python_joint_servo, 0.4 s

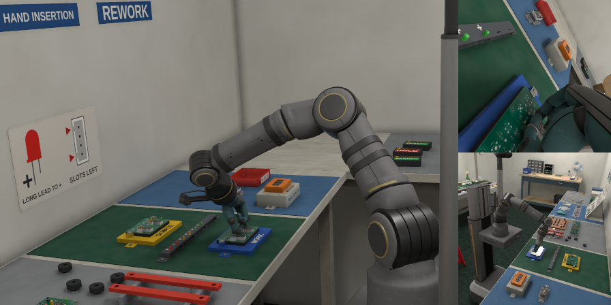R joints 41 37 49 94 -66 84 107, 476 -139 22, -21 -4 -98, 11 -99 2, 0, tips 15 31 91, 16 46 92, 6 37 57. Torso joints 453. Camera -210 995 527, 51 -83 -23, -86 -51 -7
arm.servo_j([0.717, 0.644, 0.860, 1.648, -1.154, 1.472, 1.865])
arm.gripper.move(0.000)
arm.move_thumb(0.015, 0.031, 0.091)
arm.move_index(0.016, 0.046, 0.092)
arm.move_middle(0.006, 0.037, 0.057)
torso.move(0.453)

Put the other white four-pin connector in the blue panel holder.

arm.servo_j([0.719, 0.646, 0.857, 1.653, -1.156, 1.466, 1.867])
arm.move_thumb(0.016, 0.033, 0.090)
arm.move_index(0.016, 0.043, 0.090)
arm.move_middle(0.006, 0.037, 0.056)
